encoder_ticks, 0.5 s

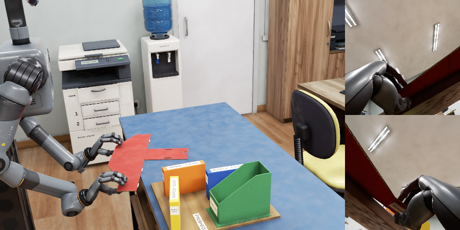R joints -34 15 -32 87 35 81 -34, 336 -259 1, 94 -31 -13, 13 -4 99, 25, tips 17 26 123, 25 67 124, 6 69 125, -15 68 121. L joints -26 12 -40 79 11 70 -16, 368 74 1, 94 -32 -14, -13 4 -99, 24, tips 17 -27 123, 25 -68 125, 6 -68 125, -14 -68 121. Torso joints 757. Base. Camera 217 -1538 765, 23 90 -36, 96 -27 -6
1662,2216,1689,3038,2445,2966,1659,25,17,26,123,25,67,124,6,69,125,-15,68,121,1755,2189,1592,2949,2171,2842,1871,24,17,-27,123,25,-68,125,6,-68,125,-14,-68,121,757,0,0,2048

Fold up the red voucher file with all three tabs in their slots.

1662,2215,1689,3037,2446,2967,1659,11,17,34,122,25,64,123,6,65,124,-14,66,121,1756,2190,1591,2950,2173,2841,1869,19,17,-31,122,25,-64,124,6,-66,124,-14,-66,121,757,0,0,2048
